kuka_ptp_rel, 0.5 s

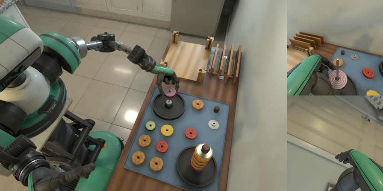R joints 51 -2 -1 139 -20 -87 100, 505 -250 460, 93 32 17, 34 -93 -11, 96, tips 15 -12 123, 21 106 124, 4 106 125, -13 107 122, -28 104 102. L joints 26 60 -9 126 41 -77 87, 534 274 132, 36 -44 -82, -77 -64 0, 34, tips 15 -13 125, 15 -79 125, 6 -45 64, -10 -42 57, -22 -41 52. Torso joints 230. Base. Camera 641 -253 855, -24 53 -82, 94 34 -6

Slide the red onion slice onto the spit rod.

L: PTP_REL {A1 -8.79, A2 -1.74, A3 -1.20, A4 -1.85, A5 -7.29, A6 8.27, A7 0.99}
L: GRIP(18.3)
